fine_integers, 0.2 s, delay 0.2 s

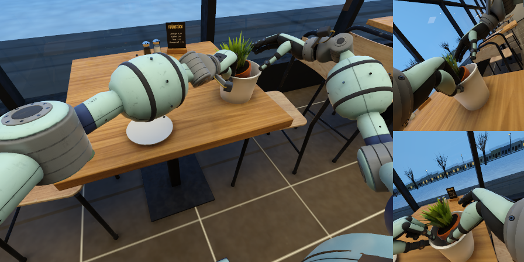R 659 -440 153, 33 78 -53, 94 -25 21, 92, tips 15 -7 125, 21 101 126, 4 101 126, -13 101 122. L 638 -335 107, 33 -43 -84, -51 67 -54, 0, tips 16 -39 124, 17 -55 126, 6 -45 63, -11 -43 55. Camera 124 -28 442, 67 -25 -70, -34 -94 0
65886,-44016,15291,-18368,-15868,-12033,9244,1472,-655,12465,2128,10111,12565,402,10068,12577,-1277,10086,12186,63831,-33527,10749,-9151,27003,-7929,0,1571,-3929,12420,1710,-5450,12553,647,-4508,6253,-1067,-4285,5525

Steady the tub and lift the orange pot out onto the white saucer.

67123,-41075,13606,-17925,-15539,-12649,9309,1477,-671,12503,2118,10027,12569,407,10128,12573,-1272,10122,12180,63817,-33517,10823,-9130,26991,-7946,57,1466,-4724,12146,1819,-4648,12264,644,-4511,6247,-1069,-4288,5517
